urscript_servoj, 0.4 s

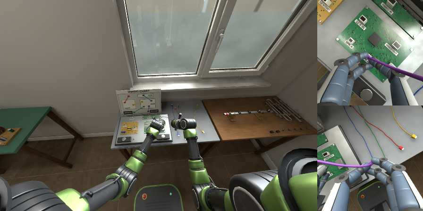R joints -2 -2 113 24 -76 108, 548 -193 910, 35 -22 -91, -41 -91 6, 0, tips 0 -7 144, 12 11 146, -12 -3 142. L joints -31 14 79 -2 -50 151, 596 -22 826, 28 25 -93, 61 -79 -3, 0, tips 0 6 143, 12 -12 147, -12 3 142. Torso joints 664. Base. Camera 112 -7 1668, 67 -5 -74, -7 -100 0
servoj([-0.0351, -0.0312, 1.9735, 0.4240, -1.3231, 1.8889]) # right
rq_move(255) # right
set_thumb([0.000, -0.007, 0.144]) # right
set_index([0.012, 0.011, 0.146]) # right
set_middle([-0.012, -0.003, 0.142]) # right
servoj([-0.5331, 0.2524, 1.3826, -0.0419, -0.8773, 2.6299]) # left
rq_move(255) # left
set_thumb([0.000, 0.006, 0.143]) # left
set_index([0.012, -0.012, 0.147]) # left
set_middle([-0.012, 0.003, 0.142]) # left
set_torso([0.664])
set_base([0.000, 0.000, 0.0000])

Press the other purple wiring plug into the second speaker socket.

set_thumb([0.000, 0.015, 0.131]) # right
set_index([0.012, -0.021, 0.127]) # right
set_middle([-0.012, -0.015, 0.134]) # right
servoj([-0.5254, 0.2490, 1.3785, -0.0353, -0.8684, 2.6204]) # left
set_thumb([0.000, -0.019, 0.127]) # left
set_index([0.012, 0.014, 0.134]) # left
set_middle([-0.012, 0.014, 0.134]) # left
set_base([0.000, 0.000, -0.0001])
